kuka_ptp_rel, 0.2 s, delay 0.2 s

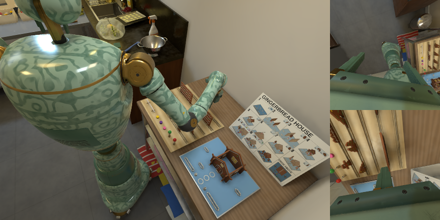R joints -16 36 45 97 89 -135 -10, 207 -604 167, -1 0 -100, 50 -87 0, 0. L joints 136 50 -110 117 158 -112 99, 347 223 520, 0 0 -100, 0 -100 0, 110. Torso joints 532. Base. Camera -477 -337 942, 64 0 -77, 4 -100 3

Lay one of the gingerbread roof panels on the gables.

R: PTP_REL {A1 0.62, A2 -0.43, A3 -0.71, A4 -0.98, A5 -2.06, A6 1.69, A7 -1.16}
R: GRIP(18.0)
L: PTP_REL {A1 -0.09, A2 -0.06, A3 -0.01, A4 -0.17, A5 -0.03, A6 -0.02, A7 -0.10}
